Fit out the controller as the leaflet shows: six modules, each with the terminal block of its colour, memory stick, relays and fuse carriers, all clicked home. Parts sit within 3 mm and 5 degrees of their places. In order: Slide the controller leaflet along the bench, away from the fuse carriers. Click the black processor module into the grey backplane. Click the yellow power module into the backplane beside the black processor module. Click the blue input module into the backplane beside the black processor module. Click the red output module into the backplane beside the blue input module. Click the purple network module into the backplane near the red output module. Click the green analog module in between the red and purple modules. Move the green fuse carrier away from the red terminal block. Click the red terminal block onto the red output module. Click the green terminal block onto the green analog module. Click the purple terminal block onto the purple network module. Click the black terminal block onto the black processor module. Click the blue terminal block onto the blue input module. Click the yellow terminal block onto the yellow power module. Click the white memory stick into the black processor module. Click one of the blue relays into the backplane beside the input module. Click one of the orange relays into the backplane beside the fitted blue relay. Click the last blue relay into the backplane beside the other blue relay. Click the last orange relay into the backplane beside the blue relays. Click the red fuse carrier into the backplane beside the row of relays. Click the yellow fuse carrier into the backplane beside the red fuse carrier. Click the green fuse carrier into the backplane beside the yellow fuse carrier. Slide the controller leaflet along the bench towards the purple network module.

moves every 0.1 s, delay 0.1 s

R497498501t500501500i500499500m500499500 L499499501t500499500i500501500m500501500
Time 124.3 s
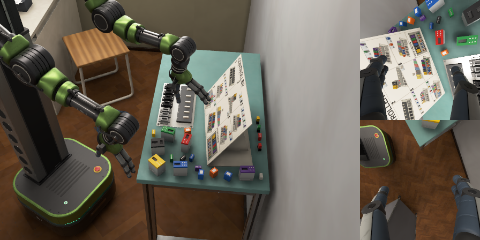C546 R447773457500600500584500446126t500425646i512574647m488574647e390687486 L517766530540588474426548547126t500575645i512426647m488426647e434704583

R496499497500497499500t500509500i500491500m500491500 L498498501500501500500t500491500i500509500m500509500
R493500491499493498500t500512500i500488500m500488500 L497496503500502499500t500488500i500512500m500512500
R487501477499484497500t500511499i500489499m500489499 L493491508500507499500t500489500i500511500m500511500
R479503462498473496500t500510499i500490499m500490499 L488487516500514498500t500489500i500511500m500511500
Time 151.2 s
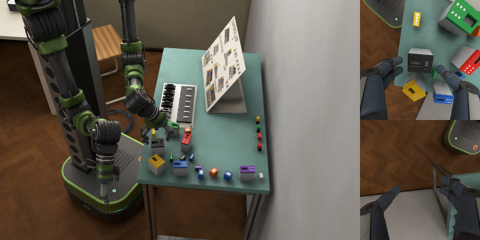C546 R444787439500600500514500599080t500451646i512548647m488548647e403774518 L482806512500600501600500508068t500543645i512458647m488458647e452769593

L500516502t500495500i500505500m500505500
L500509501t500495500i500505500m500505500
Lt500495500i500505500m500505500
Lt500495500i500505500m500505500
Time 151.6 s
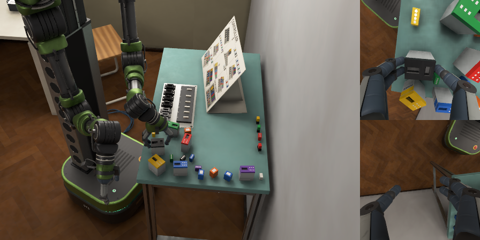C546 R444787439500600500514500599080t500451646i512548647m488548647e403774518 L482811512500600500600500507056t500537645i512463647m488463647e452770595

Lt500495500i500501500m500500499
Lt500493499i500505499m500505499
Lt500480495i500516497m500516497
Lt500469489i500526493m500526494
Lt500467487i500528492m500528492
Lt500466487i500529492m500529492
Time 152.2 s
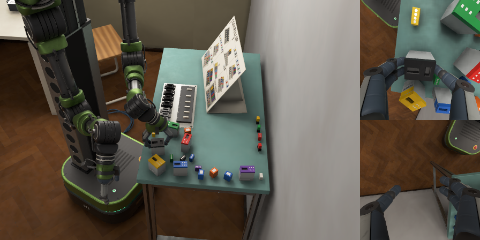C546 R444787439500600500514500599080t500451646i512548647m488548647e403774518 L482812512500600500600500507050t500533645i512465647m488465646e452770595

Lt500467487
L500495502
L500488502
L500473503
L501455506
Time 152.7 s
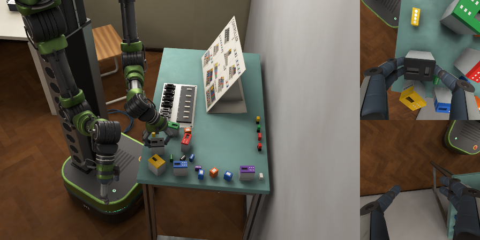C546 R444787439500600500514500599080t500451646i512548647m488548647e403774518 L482811512500600500600500507049t500532645i512465647m488465646e452770595

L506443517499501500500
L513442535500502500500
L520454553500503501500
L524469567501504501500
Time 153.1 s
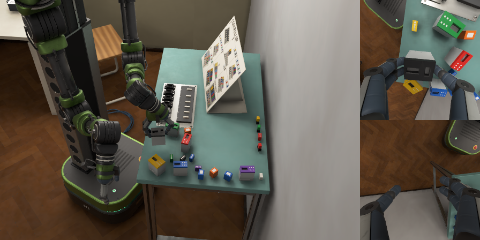C546 R443787439500600500514500599080t500451646i512548647m488548647e403774518 L484795516500600500600500507049t500532645i512465647m488465646e453770595

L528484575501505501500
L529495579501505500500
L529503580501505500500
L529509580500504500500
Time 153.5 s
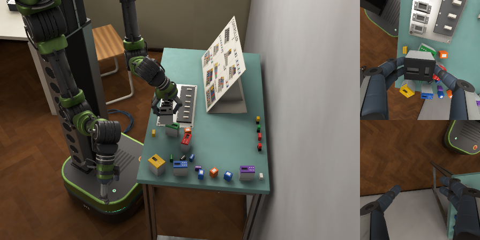C546 R444787439500600500514500599080t500451646i512548647m488548647e403774518 L492787538499600500600501502049t500532645i512465647m488465646e454775609

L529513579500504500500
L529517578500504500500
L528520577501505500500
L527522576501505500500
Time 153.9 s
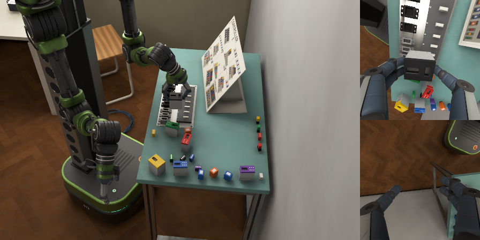C546 R444787439500600500514500599080t500451646i512548647m488548647e403774518 L502791563499600500600501497049t500532645i512465647m488465646e450779630

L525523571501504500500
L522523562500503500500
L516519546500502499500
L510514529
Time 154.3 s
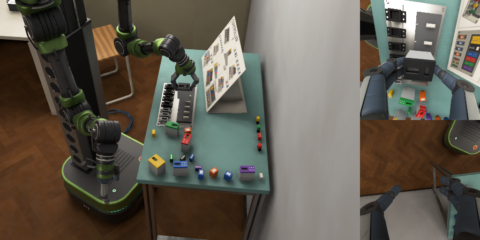C546 R444787439500600500514500599080t500451646i512548647m488548647e403774518 L511799587498600500600502492049t500532645i512465647m488465646e439779643

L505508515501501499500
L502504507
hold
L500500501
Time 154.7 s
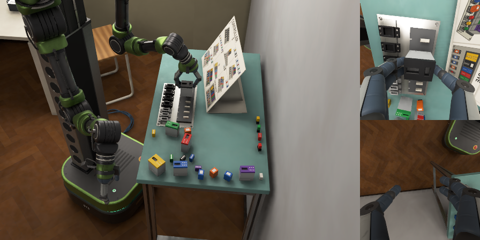C546 R444787439500600500514500599080t500451646i512548647m488548647e403774518 L514803594498600500600502491049t500532645i512465647m488465646e434778645

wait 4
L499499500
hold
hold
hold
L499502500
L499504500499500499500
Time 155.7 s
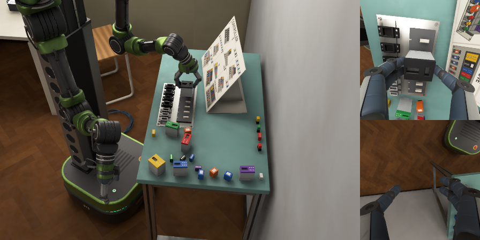C546 R444787439500600500514500599080t500451646i512548647m488548647e403774518 L514803594498600501600502490049t500532645i512465647m488465646e434778645

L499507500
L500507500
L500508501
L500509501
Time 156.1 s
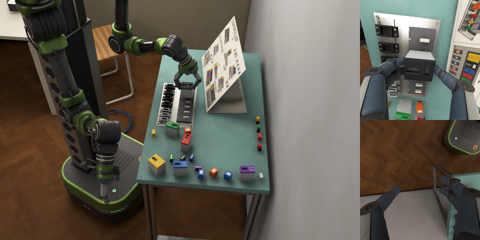C546 R444787439500600500514500599080t500451646i512548647m488548647e403774518 L514805594499600500600501490049t500532645i512465647m488465646e433778646

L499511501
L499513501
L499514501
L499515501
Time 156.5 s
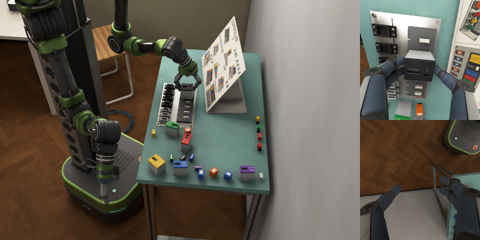C546 R443787439500600500514500599080t500451646i512548647m488548647e403774518 L514807594500600500600500490049t500531644i512465646m488465646e433778647

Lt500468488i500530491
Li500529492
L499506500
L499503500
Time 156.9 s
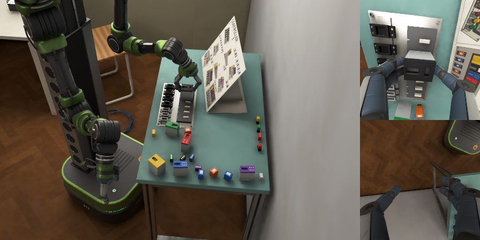C546 R443787439500600500514500599080t500451646i512548647m488548647e403774518 L514809594500600500600500490049t500532644i512466646m488466646e432777647

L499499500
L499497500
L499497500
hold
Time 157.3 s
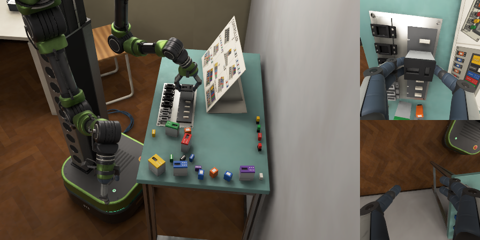C546 R444787439500600500514500599080t500451646i512548647m488548647e404774518 L514808594499600500600501490049t500532644i512466646m488466646e433778647

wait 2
L499499500t500482495i500515497m500515497
L499500500t500499500i500500501m500500501
Lt500501500i500499500m500499500
L499499500t500502500i500498500m500498500
L499493500t500503500i500497500m500497500
